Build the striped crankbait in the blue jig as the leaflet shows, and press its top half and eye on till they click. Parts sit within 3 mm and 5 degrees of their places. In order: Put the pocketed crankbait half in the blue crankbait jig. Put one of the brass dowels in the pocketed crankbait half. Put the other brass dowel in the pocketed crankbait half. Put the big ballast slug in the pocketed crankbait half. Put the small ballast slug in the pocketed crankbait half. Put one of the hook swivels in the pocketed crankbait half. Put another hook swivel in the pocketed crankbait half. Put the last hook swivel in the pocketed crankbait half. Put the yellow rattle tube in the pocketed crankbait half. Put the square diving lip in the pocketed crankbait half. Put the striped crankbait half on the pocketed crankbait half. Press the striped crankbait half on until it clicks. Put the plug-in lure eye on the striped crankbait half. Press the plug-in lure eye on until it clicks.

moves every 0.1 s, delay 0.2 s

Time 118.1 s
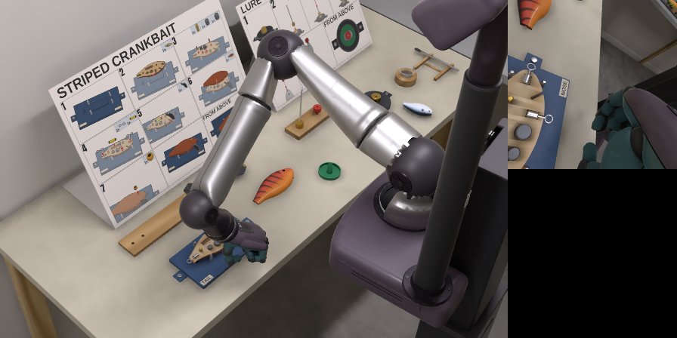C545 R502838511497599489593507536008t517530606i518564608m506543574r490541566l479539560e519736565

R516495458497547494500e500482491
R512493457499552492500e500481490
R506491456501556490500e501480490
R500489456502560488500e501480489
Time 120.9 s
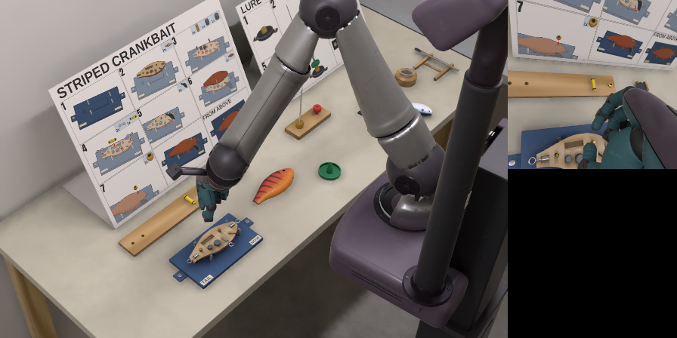C545 R483817533490597479491520598008t517530606i518564608m506543574r490541566l479539560e538687532

R549484514505539492500e512490490
R547485509504535492500e511492491
R543486505504531493500
R538487501503527494500
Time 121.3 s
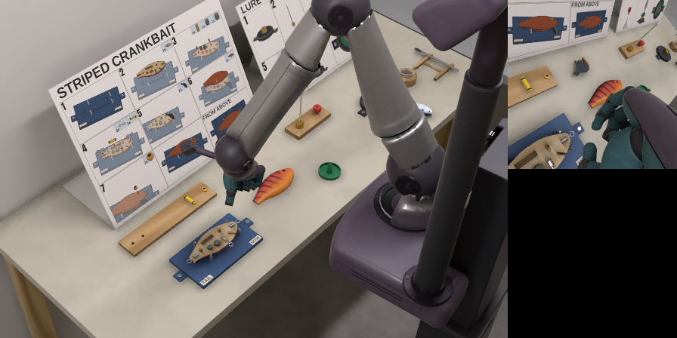C545 R498813539490599489536514592008t517530606i518564608m506543574r490541566l479539560e542684528

R533488499503523495500
R527490498502519495500
R522492498502515496500
R516494498501511497500
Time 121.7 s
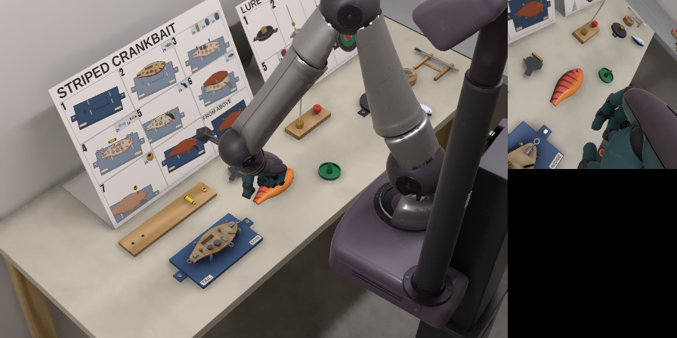C545 R509809539494600495560508580008t517530606i518564608m506543574r490541566l479539560e545682526

R510496499
hold
hold
hold
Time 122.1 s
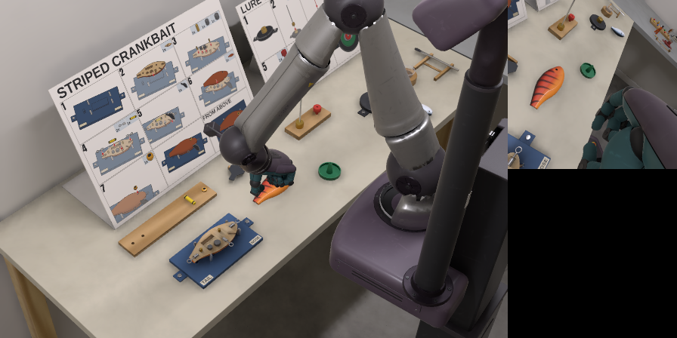C545 R513807539496600496567505574008t517530606i518564608m506543574r490541566l479539560e546681526

R494503504
R484506509
R469512517e473516510
R456516523500501500500e465523514
R444521529e458531517
